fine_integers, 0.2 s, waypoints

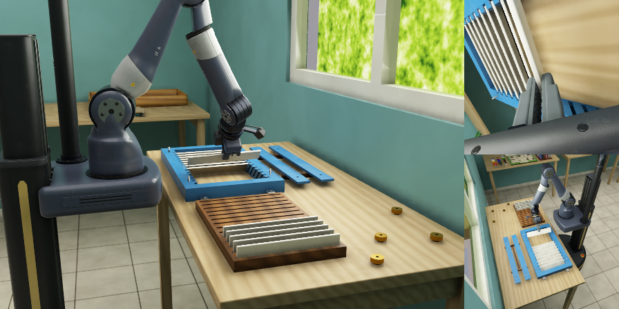R 393 112 77, 5 68 -73, -1 -73 -68, 5. Base. Camera 5 -1312 448, 27 93 -24, 96 -28 0
39309,11157,7679,-23867,320,-544,498,0,0,0

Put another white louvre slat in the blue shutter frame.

39441,14962,5496,-23755,334,-578,0,15,-1,-5
